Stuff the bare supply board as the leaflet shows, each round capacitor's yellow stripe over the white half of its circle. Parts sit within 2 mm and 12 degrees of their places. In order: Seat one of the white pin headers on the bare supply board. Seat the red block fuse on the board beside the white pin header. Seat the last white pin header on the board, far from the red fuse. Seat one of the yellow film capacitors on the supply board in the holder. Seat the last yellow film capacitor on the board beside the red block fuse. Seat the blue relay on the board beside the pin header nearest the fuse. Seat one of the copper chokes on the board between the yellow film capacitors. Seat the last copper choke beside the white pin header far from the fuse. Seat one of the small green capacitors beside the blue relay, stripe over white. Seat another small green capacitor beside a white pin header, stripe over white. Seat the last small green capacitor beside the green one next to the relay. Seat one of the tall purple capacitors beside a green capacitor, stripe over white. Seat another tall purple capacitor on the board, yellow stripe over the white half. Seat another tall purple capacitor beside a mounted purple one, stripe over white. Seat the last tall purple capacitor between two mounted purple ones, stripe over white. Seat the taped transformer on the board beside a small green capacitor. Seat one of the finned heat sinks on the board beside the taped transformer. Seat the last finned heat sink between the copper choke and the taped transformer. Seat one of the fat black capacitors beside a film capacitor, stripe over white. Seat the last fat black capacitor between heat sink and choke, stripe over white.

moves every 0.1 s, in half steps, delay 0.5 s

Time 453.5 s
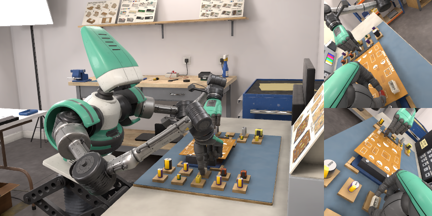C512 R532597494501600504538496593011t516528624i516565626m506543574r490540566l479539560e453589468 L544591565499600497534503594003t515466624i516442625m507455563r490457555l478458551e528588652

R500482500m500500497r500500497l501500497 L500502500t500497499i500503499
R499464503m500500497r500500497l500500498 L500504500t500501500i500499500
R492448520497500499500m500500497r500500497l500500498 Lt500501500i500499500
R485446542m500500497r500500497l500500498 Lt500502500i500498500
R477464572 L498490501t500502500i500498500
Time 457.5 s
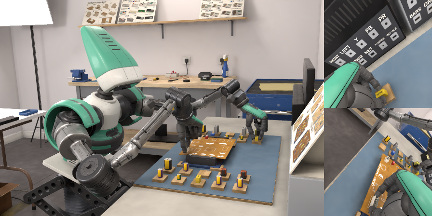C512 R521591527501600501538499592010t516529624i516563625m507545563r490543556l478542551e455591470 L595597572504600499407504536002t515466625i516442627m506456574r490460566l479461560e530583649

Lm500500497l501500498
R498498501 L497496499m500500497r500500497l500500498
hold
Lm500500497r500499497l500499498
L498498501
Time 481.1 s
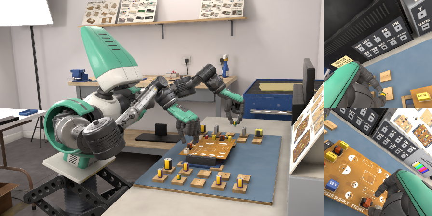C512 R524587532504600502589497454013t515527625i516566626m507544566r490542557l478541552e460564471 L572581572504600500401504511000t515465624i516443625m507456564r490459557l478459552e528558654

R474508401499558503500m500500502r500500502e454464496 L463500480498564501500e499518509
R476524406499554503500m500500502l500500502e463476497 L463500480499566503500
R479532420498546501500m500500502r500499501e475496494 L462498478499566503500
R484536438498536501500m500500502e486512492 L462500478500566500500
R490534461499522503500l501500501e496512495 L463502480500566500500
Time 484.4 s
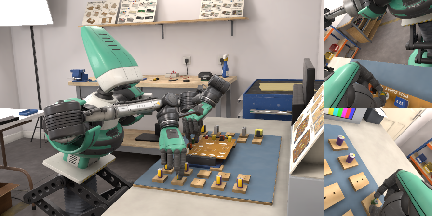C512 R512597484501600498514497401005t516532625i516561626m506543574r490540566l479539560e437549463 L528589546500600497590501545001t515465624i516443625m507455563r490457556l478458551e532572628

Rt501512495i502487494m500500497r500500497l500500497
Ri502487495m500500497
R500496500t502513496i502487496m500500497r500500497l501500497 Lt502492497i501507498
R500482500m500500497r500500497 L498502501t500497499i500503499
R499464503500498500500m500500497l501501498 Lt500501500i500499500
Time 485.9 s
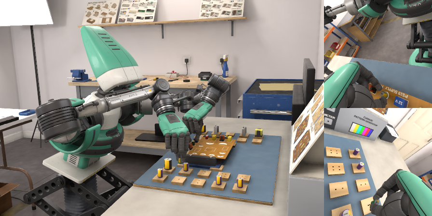C512 R514586488502600497547496412000t515535624i516556626m506544565r491541557l479540552e432548463 L529588547501600497588501547009t515470624i516438625m507455564r490458556l478459551e532572629

R510500526502434499500 L591524586501432502500m500500502r500500502l500500502e472508593
R510500526502434499500 L586546584501436502500e469516584
R510500528502434499500 L567550567501450502500r500500501l501500502e472516563
R510498528502436499500 L548540544500464500500
R510500526502436499500 L523528521500482500500
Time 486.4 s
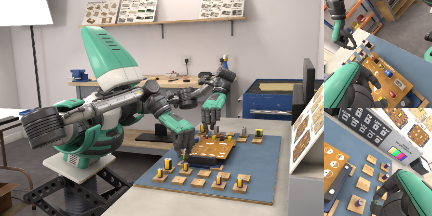C512 R517586496503600498589497455001t515535624i516556626m506545563r490542556l478542551e424553460 L548584565500600497555503583012t515473624i515434625m507457573r490459564l478460556e531571649

R510500526500434500500 L507520506l500500501
R510500526500434500500 L500510500
R510500528500434500500
R510500528502434499500e544498505
R510500528502434499500e550494507
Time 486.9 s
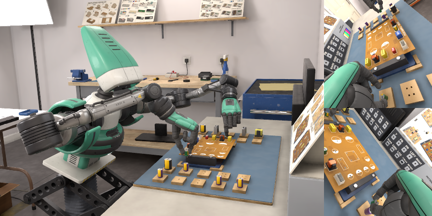C512 R520585504503600501599497515001t515535624i516556626m506545563r490543556l478542551e421556459 L567595583500600497511503599012t515473624i515434625m507457574r490460566l479461559e524574668

R512498527499434498500
R512502527500434500500
R512500527500434500500
R510500528500434500500
R510502526500438500500e563498528
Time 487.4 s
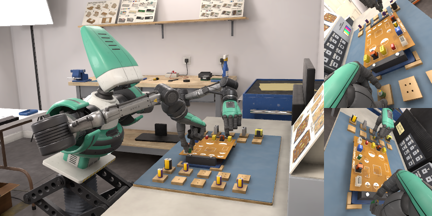C512 R523585512502600503571497570001t515535624i516556626m506545563r490543556l478542551e430557460 L567596583500600497510503599012t515473624i515434625m507457574r490460566l478461559e523575670

R509506524500444500500e558496530
R507510519500456500500
R505512515500468500500
R503508508500482500500t503513496
hold
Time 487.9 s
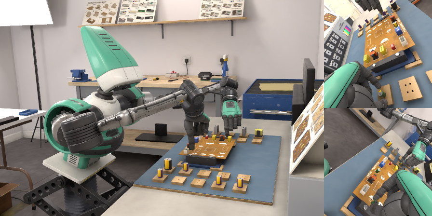C512 R526586519500600504517496599001t515535624i516556626m506545563r490543556l478542551e447558465 L567596583500600497510503599012t515473624i515434625m507457574r490460566l478461559e523575670

hold
hold
R498502501499500498500 L500502500t500495500i500505500
R498506501497500499500 L500504500
R498506501 Lt500495500i500505500
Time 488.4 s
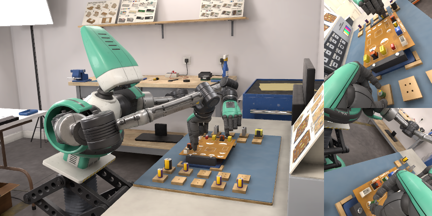C512 R527588523499600504486496599001t516535624i516556626m506545563r490543556l478542551e459559471 L567596583500600497510503599012t515473624i515434625m507457574r490460566l478461559e523575670

R498506501 Lt500496500i501505500
R498508501 Lt500496500i501505500
R500508500 Lt500496500i501505500
R500504500 Lt500499499i500502499
Lt500494498i500506498m500500499r500500499l501500499
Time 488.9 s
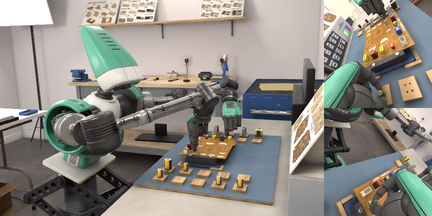C512 R527589523499600502486498599001t516535625i516556626m506545563r490543556l478542551e458559470 L567597583500600497511503599006t515469624i515438626m507457574r490460566l478461559e523575670

Lt500490496i501510496m500500497r500500497l501500497
Lt501488496i502511496
Rt501510497i501491497 L498496501i502511496m500500497r500500497
R500502500t500503499i500497499 L498482501m500500497r500500497l500500498
Rt500499500i500501500 L497464497m500500497l500500498
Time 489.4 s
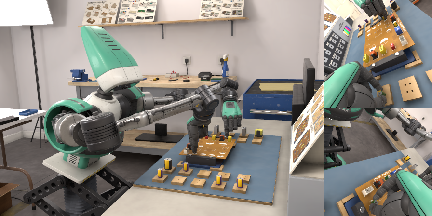C512 R527591523499600502486498599001t516535625i516556626m506545563r490543556l478542551e458559470 L567597583500600497510503599002t515466625i516442626m507457574r490460566l478461559e523575670

R498502501t500499500i500501500 L485448482m500500497r500500497l500499498
R498498501t500498500i500502500 L469442462
R499488498t501498500i500502500 L449452438m500500497r500499497l500499498
R497476497t500495500i499507500m500500502r500499502l500499501 L434470418e517482464
R486476486500496500500t500493500i499509500m500498504r500497503e490490495 L426486408m500500497r500499498l500499498
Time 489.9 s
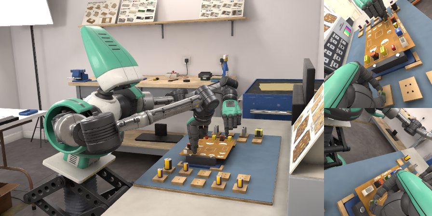C512 R527591523499600502486498599002t516534625i516557626m506545563r490543556l478542551e458560470 L566593583500600497511503599000t515465624i516443625m507457569r490460561l479460555e523574669

R471480468500492500500t499496500m500499507r500498506l501498505e476492487 L423498407
R454488444500488500500i500504499m500500504r500499504l501499504e462500478 L423512407m500499498r500499498l500499498
R437496427500484500500m500500503r500500503e444508469 L427522412
R430502419501484502500m500500502r500500502l500500502e440512469 L442524430
R432500418501482502500m500500502r500500502e437508474 L461516452m500499499r499498499
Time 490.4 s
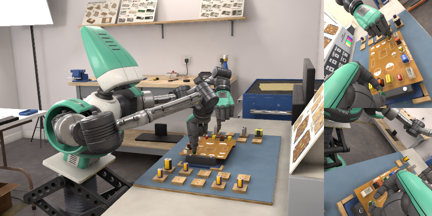C512 R526588523499600502485498599009t516529625i516562626m506545564r490542557l478541551e458559470 L555583568500600497511503599000t515465624i516443625m507457566r490459558l478459553e527570662

R433506420501482502500m500500502r500500502l500500502 L479508478
R434514424500482500500m500500502r500500502l500500502
R446526439498486501500m500500502r500500502
R463532456499490503500m500500502r500500502l500500502
R481528477m500500502
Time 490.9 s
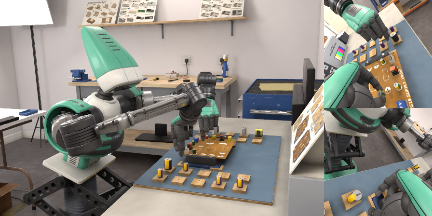C512 R512586505499600503473497596014t515526625i515567625m506543570r490540563l479540556e446560464 L537588545500600497511503599001t515465624i516443625m507455563r490458556l478458551e531569649

R493520494
R498510501
hold
R501500502
hold
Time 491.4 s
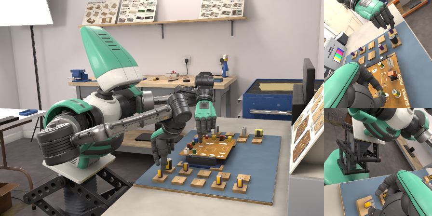C512 R498592489499600503461497592014t515526625i515568625m507543573r490540566l478540559e433564459 L535588543500600497510503599001t515465624i516443625m507455563r490457556l478458551e531569647

hold
hold
R500502500t500506500i500496500 L500502500497494499500
R500504500 L501506502495490498500
R500504500t500506500i500496500 L499508503496492499500
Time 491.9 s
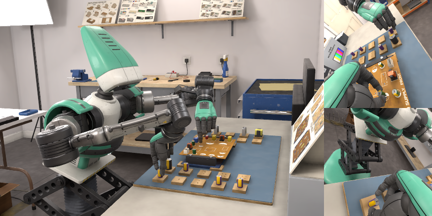C512 R498594488498600503461497592014t515526625i515568625m507543574r490540566l478540559e432565459 L535588544500600497511503599001t515465624i516443625m507455563r490457556l478458551e531569647

Rt500505500i500496500 L499508503
Rt500505500i500496500 L500506500t502489497
Rt500505499i500496500 L502506499
Rt500503499i500498500 L500504500
Rt500507498i501494498m500500499r500500499l501500499
Rt501510496i502489496m500500497r500500497l501500497
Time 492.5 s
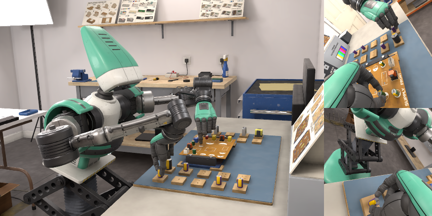C512 R498595488498600503461497592007t515532625i515564625m507543574r490540566l478540559e432565459 L535590544501600494506506600001t515465624i516443625m507455563r490457556l478458551e531570649

Rt501511496i502489496
R500496500t501512496i502489496m500500497r500500497 Lt501492498i501508498
R500482500m500500497r500500497l500500498 L500500500t500497499i500503499
R500464500499502498500m500500497l500500498 L500502500t500501500i500499500
R504448505500512500500i501490497m500500497r500500497l500501498 Lt500501500
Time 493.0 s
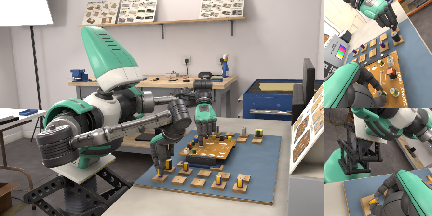C512 R498595488498600503461497592003t515535625i515562626m507543574r490540566l478540559e432565459 L536591544500600494505506600001t516465624i516443625m507455563r490457556l478458551e531570649

R510444509500526500500m500500497r500500497l501501498e494478502 Lt500502500i500498500
R516464513500540500500 L498488501t500502500i500498500
R520488518500550500500m500500497r500501498l500501498 L501474502500498500500t500506500i499494500m500500502r500501501l500501501
R523500521500558500500 L516464513500488500500t500511500i499488500r500501502
R523500521502564499500 L533460531500476500500t500514500i499485500m500501505r500502506l501502505
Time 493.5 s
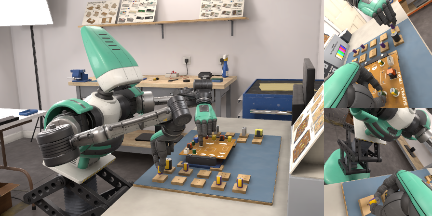C512 R498590488499600502463497593002t515535624i516561625m507543569r490540561l479540555e433564459 L536591544500600494505506600003t515466624i516442626m507455563r490457556l478458551e531571649

R523498523501566497500i502489497m500501498r499501499l500501498 L549474552502464499500t500510500m499502508r500501504l501501504
R524498525499566498500 L561488567502454499500m499502508r500501507l501501506
R526498525499566498500e467494497 L572498576502448499500m500500506r500501505
R525500523499566498500r500501499 L578500580502444499500m500500503l500501504
R525500523500566500500 L581500583502440499500r500500502e476490551
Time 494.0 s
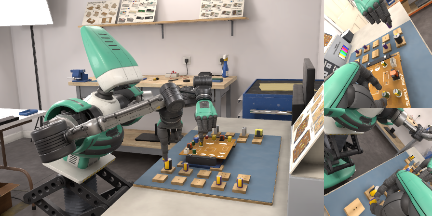C512 R503584492499600503500497600002t515536624i515561625m507544565r491541558l479541552e429562459 L537587545501600494502506600013t515472624i515435626m507455564r490458557l478459551e531569650

R526498525502566499500 L580498584502440499500r500500501e476488545
R526498525501566497500 L580498584502442499500
R525498523499566498500 L579498582503442501500l501500500
R526500525500566500500 L577500576501444502500
R528500524500566500500 L570500568500450500500
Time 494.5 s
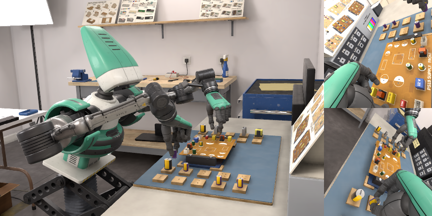C512 R510584499501600502558497581002t515536624i516561625m507545563r490542557l478542551e420562458 L554584563503600496459505591027t515482624i515424626m506457574r490460565l479461559e526567664

R526500525500566500500 L555500557502460499500
R526500525500566500500e547462513 L539500541502472499500
R525498523499568498500 L520498520502484499500e500494500
R525498523499568498500 Le501492497
R528498524500566500500
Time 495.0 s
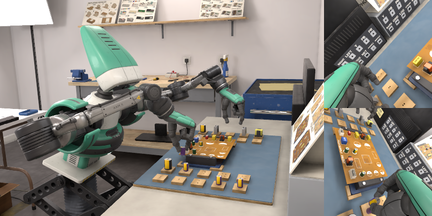C512 R517584505503600502595497532002t515536624i516561625m507545563r490542556l478542550e421559458 L576583586503600498417504556027t515483624i515424626m506457574r490460566l479461560e521565673

R528498524500566500500
R528500524500566500500
R525500523500566500500
R525504521500562500500e572470557 L500500500
R522506520500556500500e561474556
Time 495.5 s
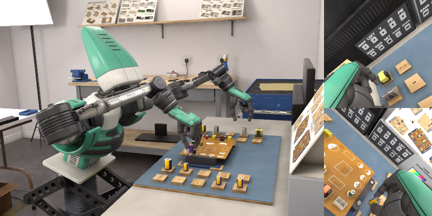C512 R524584512504600500596496471002t515536624i516561625m507545563r490542556l478542550e435550463 L585583595503600499406503535027t515483624i515424626m506457574r490460566l479461560e520565673

R517508517500544500500t502511497r500501500e546476551
R513514512500532500500e530478540
R508506504499518498500
hold
hold
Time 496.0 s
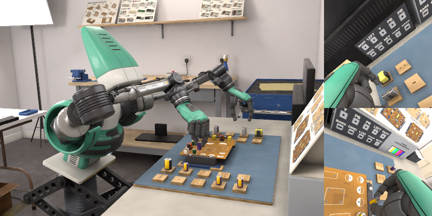C512 R532584518503600498561497421002t515536624i516561625m507545563r490542556l478542550e456541476 L585583595503600499407503535027t515483624i515424626m506457574r490460566l479461560e520564673

hold
R498500505496500499500
R496502508490500497500
R498504505
R498504501
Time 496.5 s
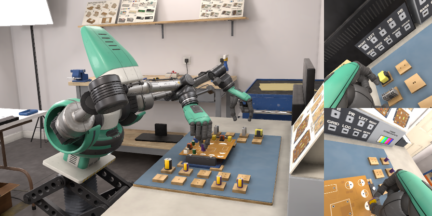C512 R535586520503600497539496408002t516535624i516561625m507545563r490543556l478542550e463536484 L585583595503600499407503536027t515483624i515424626m506457574r490460566l479461560e520564673

R497506499
R499506498
R500508500
R500508500
hold
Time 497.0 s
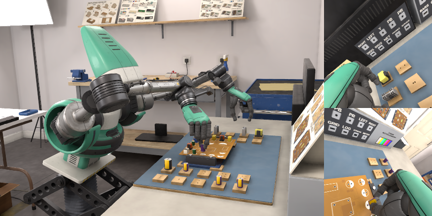C512 R534587521504600493539492408002t516535624i516561625m507545563r490543556l478542550e464536485 L585583595503600499407503536027t515483624i515424626m506457574r490460566l479461560e520564673

hold
hold
R498502501t501506498i501494498
Rt499500500i500499500
R500502500t500499500i500501500
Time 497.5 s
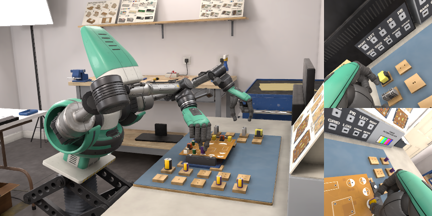C512 R534589521504600493539492408002t516535624i516561625m507545563r490543556l478542550e464537485 L585583595503600499407503536027t515483624i515424626m506457574r490460566l479461560e520564673

R500498500t500499500i500502500
R500488500t501498500i500502500
R497476499t501497500i500503500
R490474489500492500500t500492500i500506500m500499504r500499502l500498503
R480482473503480501500i499504500m500500506r500498506l500499503
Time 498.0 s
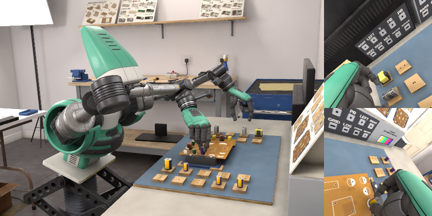C512 R534589521504600493539492408003t516535625i516561625m507545563r490543556l478542550e464537485 L585583595503600499407503536027t515483624i515424626m506457574r490460566l479461560e520564673

R465504455503468501500t499495500m500500506r500499505l501498506e431510440
R453526441503458501500m499500506l500499503
R449534436503452503500m499499505r500500502
R451534437503454503500r500500502l500500502
R461528451503464501500m500500502
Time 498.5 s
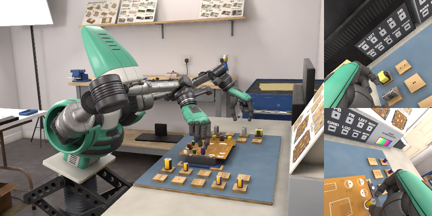C512 R533585519504600493543492410012t516529625i516567625m507544565r490542557l478541552e460536481 L585583595503600499407503536027t515483624i515424626m506457574r490460566l479461560e520564673

R473520467503474501500r500500502
R486510484501486502500r500500502l500500502
hold
Rr500499501
Rr500499501l501499501
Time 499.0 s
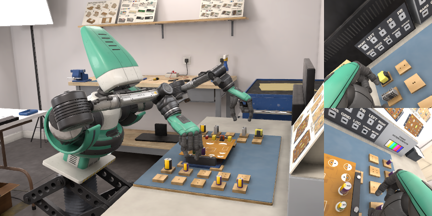C512 R522592505504600497572495431015t515525625i515568626m506543573r490541563l478540556e439545465 L585583595503600499407503536027t515483624i515424626m506457574r490460566l479461560e520565673

Rt500504500i500497500
R499502498t500506500i500494500
R499504498t500506500
Rt500505500i501494500
R500500500t500505500i501494500m500500501
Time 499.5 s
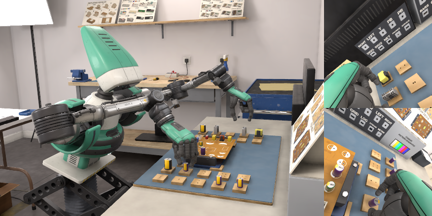C512 R518595500503600499580496440015t515525625i515568626m506543574r490541565l478540559e430551461 L585583595503600499407503535027t515483624i515424626m506457574r490460566l479461560e520564673

Rt500505500i501494500
Rt500502499i500498499
Rt500506498i500494498m500500499r500500499l500500499
R500496500t501510496i501490496m500500497r500500497l500500497
R500482500t501512496i502488496l501500497
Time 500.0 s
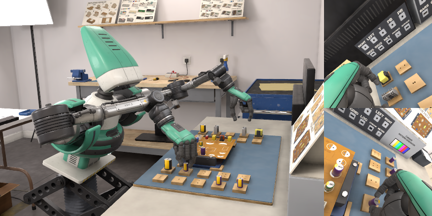C512 R518595500503600499580497440006t515532625i515563626m506543574r490540566l479539560e430551461 L585583595503600499407503536027t515483624i515424626m506457574r490460566l479461560e520564673

R503464501m500500497r500500497e500480506
R517450511t501512496m500500497r500500497l501501497
R537444520m500500497
R565464532m500500497r500500497l500500498
R585488541m500500497r500500497l500500498
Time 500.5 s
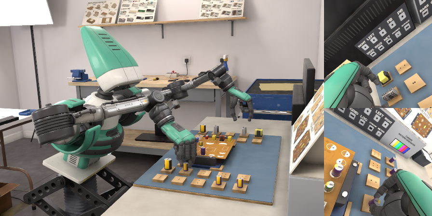C512 R518595500503600499580497440003t515534624i516560626m506543573r490540565l479539559e430551461 L585583595503600499407503536027t515483624i515424626m506457574r490460566l479461560e520565673

R594504547e589478546
R591508545t501511497m500500497r500501498l500501498e584484550
R573510535e566494542
R549512525m500500497r499501498e543498529
R524508513
